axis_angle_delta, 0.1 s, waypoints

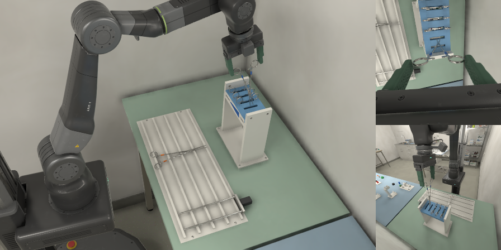R 659 69 417, 23 7 -97, 97 7 23, 87. Base. Camera 242 -815 1142, 18 68 -72, 96 -26 -1

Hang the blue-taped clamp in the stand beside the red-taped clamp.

position: 2.6 0.2 -5.7; rotation: -0.01 1.00 0.01 5.8; gripper: 8.6
base: 0.0 0.0 0.0
